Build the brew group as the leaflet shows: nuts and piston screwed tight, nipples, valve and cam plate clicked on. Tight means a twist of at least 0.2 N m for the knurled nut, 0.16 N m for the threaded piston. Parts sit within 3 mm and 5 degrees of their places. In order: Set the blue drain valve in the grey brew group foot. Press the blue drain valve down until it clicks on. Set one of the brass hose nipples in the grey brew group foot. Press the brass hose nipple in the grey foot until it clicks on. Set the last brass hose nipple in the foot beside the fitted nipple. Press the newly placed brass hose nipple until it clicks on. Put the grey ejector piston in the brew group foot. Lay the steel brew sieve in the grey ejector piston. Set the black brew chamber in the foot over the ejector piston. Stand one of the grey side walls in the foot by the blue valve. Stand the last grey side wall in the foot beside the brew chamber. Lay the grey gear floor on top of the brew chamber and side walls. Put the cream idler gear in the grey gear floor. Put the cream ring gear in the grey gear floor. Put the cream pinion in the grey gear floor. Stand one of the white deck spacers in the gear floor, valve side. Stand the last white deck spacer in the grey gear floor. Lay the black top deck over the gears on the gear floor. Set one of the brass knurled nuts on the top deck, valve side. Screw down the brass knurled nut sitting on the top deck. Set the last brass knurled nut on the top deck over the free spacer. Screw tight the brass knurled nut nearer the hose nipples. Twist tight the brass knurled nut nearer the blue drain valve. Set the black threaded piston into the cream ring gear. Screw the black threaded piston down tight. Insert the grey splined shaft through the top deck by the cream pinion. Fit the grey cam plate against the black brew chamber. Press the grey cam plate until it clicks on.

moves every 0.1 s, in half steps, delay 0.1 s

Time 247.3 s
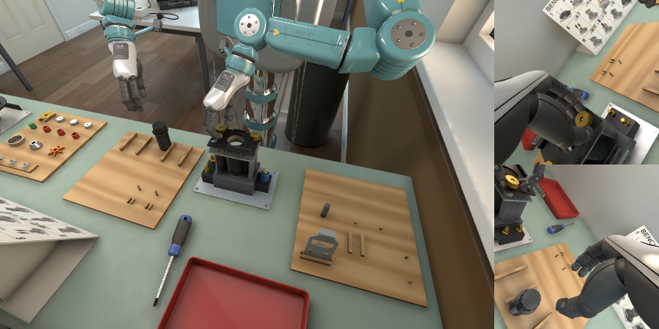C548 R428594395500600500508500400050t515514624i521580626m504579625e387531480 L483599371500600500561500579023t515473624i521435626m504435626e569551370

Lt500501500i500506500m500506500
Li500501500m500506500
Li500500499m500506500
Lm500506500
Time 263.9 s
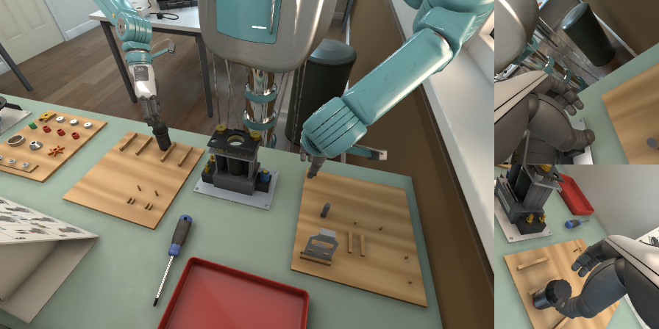C548 R434610400500600500513500401050t515514624i521580626m504579625e391539481 L535609348500600500492500400036t515479624i522428625m504427625e580532362

R498516499
R497532497498500499500
R499540497
R498536499
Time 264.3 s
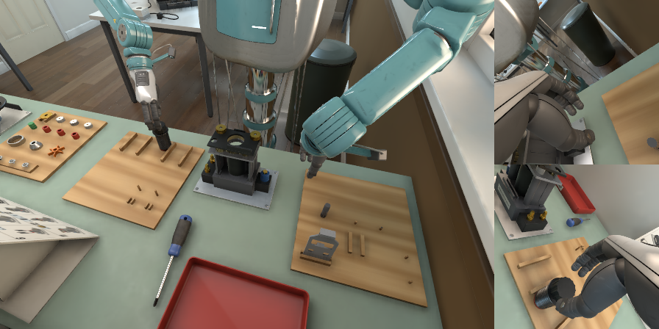C548 R433615399500600500513500401050t515514624i521580626m504579625e391541481 L535609348500600500492500400036t515479624i522428625m504427625e580532362

R500522500
hold
hold
Rt500503500i500497500m500498500
Rt500505500i500495500m500495500
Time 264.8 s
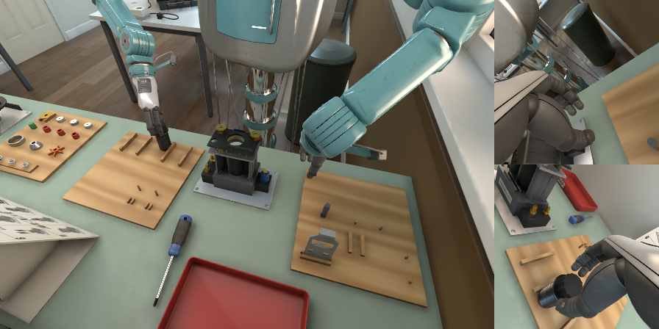C548 R433619399500600500513500401050t515514624i521580626m504579625e393543480 L535609348500600500492500400036t515479624i522428625m504427625e580532362

Rt500505500i500495500
Rt500504500i500495500m500496500
R498500499t500504500i500494500m500496500
Rt500504500i500494500m500496500
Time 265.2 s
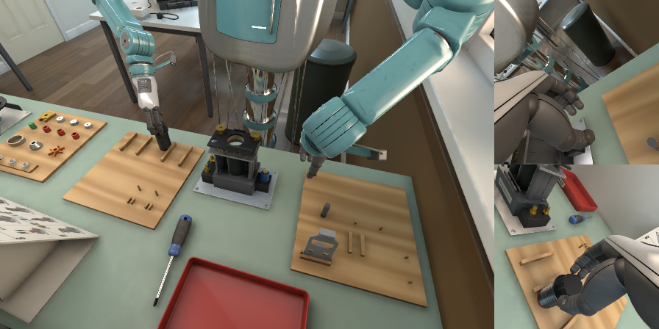C548 R433619399500600500513500401039t515520624i521573626m504574625e393543480 L535609348500600500492500400036t515479624i522428625m504427625e580532362

Rt500504500i500494500m500496500
Rt500504500i500494500m500496500
Rt500499500i500499500m500496500
Rm500496500
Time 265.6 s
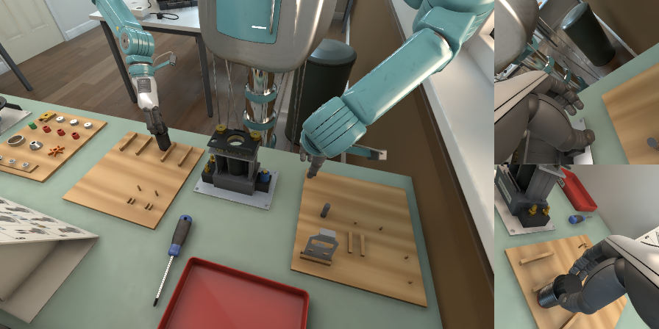C548 R433619399500600500513500401032t515522625i521568626m504569625e393543480 L535609348500600500492500400036t515479624i522428625m504427625e580532362

Rt500503499i500496499m500501500
Rt501510498i500492498m500500499
Rt501513498i500491498m500499499
Rm500497499
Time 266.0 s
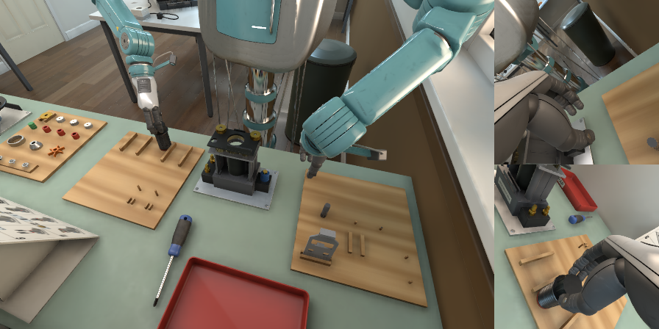C548 R433619399500600500513500401031t515522624i521567626m504568625e393543480 L535609348500600500492500400036t515479624i522428625m504427625e580532362

hold
hold
R502484501
R505464498500498500500t501511498i499491498e489478495
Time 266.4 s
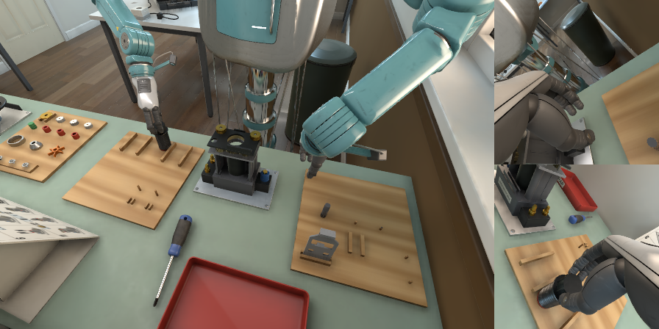C548 R433618399500600500513500401030t515523624i522567626m504568625e393543480 L535609348500600500492500400036t515479624i522428625m504427625e580532362

R518438488500488500500
R537416478500478500500t501512498
R559406466500470500500t502513497i499490497m500497499
R573406458500466500500t502514497
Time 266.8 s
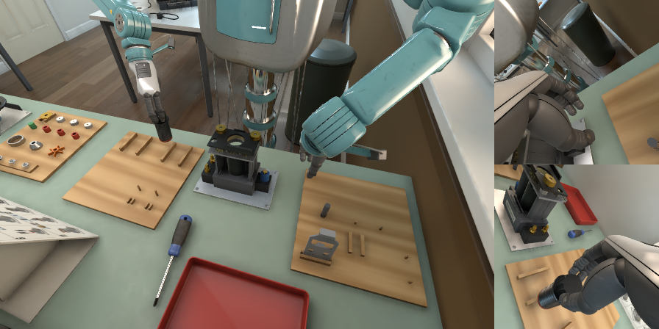C548 R441601395500600499527499404030t515523624i521567626m504568625e390535474 L535609348500600500492500400036t515479624i522428625m504427625e580532362

R580410452500462500500 L500500500
R583414450500462500500e521450411
R588418447500462500500
R591422446500462500500
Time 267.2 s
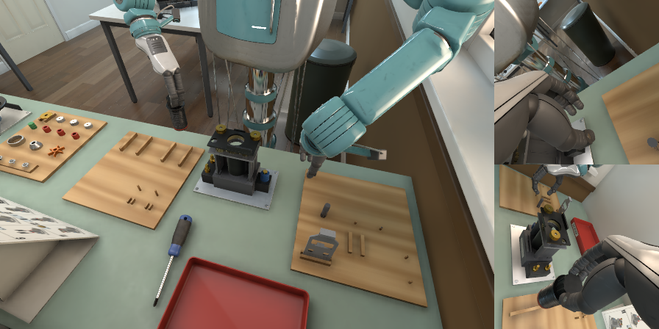C548 R456585386500600499549499413030t515523624i521567626m504568625e393528461 L535609348500600500492500400036t515479624i522428625m504427625e580532362

R593426445500460500500
R594432443500458500500
R597448442500456500500
R596466444500456500500
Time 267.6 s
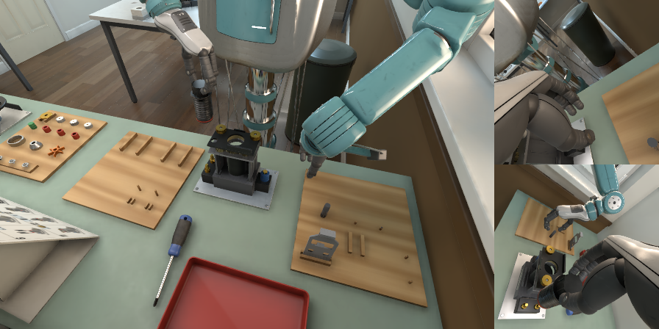C548 R479569372500600500576500435030t515523624i521567626m504568625e408518437 L535609348500600500492500400036t515479624i522428625m504427625e580532362

R579500454498462499500
R557530467498470499500
R529542482498482499500
R509538493m500495499
